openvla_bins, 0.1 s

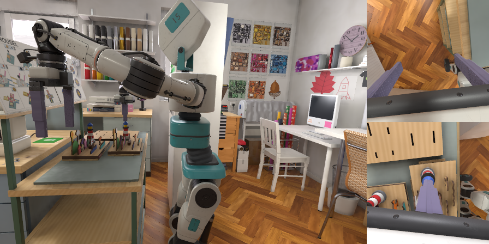R -400 -19 1386, -3 97 25, 99 6 -11, 0. L -366 16 584, -4 98 17, -4 -17 98, 128. Base. Camera 416, 4 -98 -17

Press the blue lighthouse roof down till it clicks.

128 131 128 128 128 128 0 128 128 128 128 128 128 255 128 128 128
